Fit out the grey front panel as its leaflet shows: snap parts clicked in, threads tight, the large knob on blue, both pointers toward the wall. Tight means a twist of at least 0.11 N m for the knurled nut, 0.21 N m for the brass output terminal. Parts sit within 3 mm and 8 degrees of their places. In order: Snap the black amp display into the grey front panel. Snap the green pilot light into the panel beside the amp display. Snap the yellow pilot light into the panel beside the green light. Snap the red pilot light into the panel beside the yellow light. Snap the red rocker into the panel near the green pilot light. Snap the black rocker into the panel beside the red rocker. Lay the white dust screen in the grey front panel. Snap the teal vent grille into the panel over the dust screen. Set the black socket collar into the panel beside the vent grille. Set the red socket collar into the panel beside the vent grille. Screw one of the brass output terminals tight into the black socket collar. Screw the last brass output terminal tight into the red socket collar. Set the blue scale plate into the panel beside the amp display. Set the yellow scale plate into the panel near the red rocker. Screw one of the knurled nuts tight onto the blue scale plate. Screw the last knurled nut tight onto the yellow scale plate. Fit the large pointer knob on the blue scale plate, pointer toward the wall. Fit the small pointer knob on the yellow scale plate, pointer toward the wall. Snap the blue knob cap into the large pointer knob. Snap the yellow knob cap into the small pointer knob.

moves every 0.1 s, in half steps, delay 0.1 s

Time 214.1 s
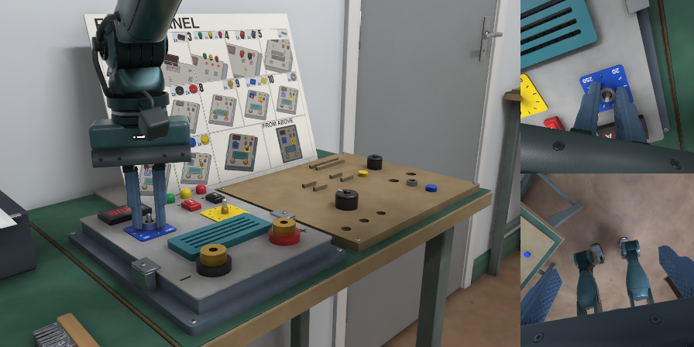C517 R628503460500600500599500514110e701456447 L461561393501600499400501504017e495470337

L500500502502608500500
L500500502502610500500
L500500502502610500500
L500500502500610500500
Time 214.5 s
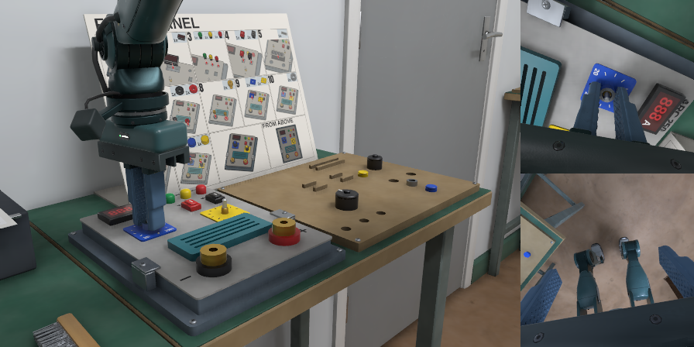C517 R628502460500600500599500514110e701456447 L461561393501600499435501576017e495471337

L500500502500608500500
L502500502502608500500
L502500500502610500500
L502500500500606500500
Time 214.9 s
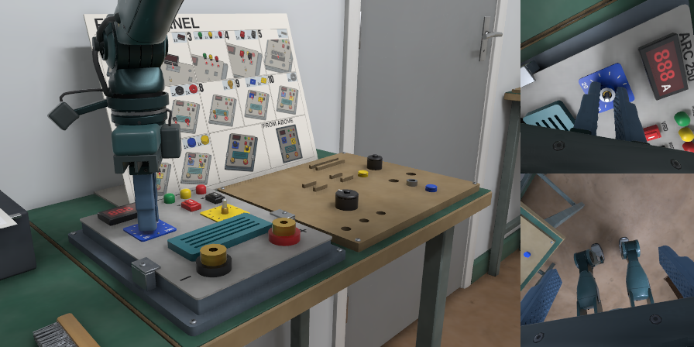C517 R628502460500600500599500514110e701456447 L461561393500600499513501599017e496471336

L502500500500592500500
L502500500500572500500
L502500500500540500500
L502500500500514500500
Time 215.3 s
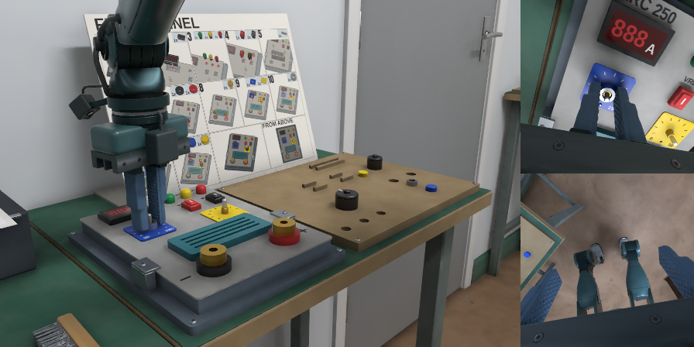C517 R628502460500600500599500514110e701456447 L461561393500600499568501573017e496472336

hold
hold
L502500500500498498510
L502500500500498498507
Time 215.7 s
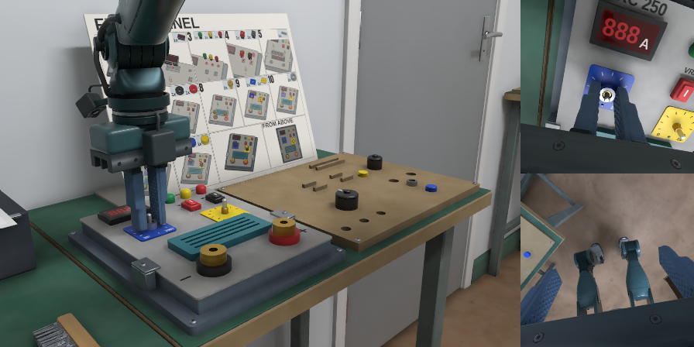C517 R628502460500600500599500514110e701456447 L461561393500600499570501571017e495472336

L500500500500500500500
hold
L500500498500484500500
L500500498500456500500
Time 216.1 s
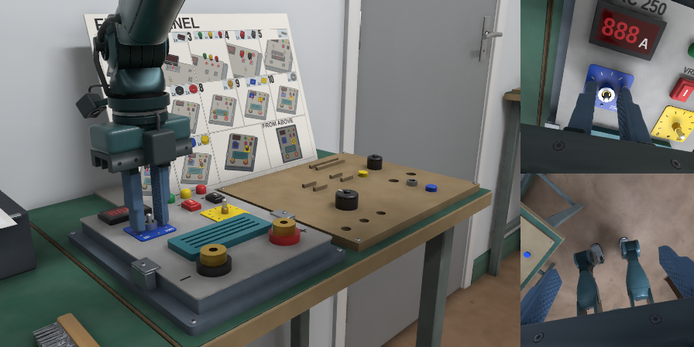C517 R628502460500600500599500514110e701456447 L461562393500600499569500572024e496472336

L500500500500428500500
L500500500500406500500
L500500500500396500500e500502498
L500500500500392500500
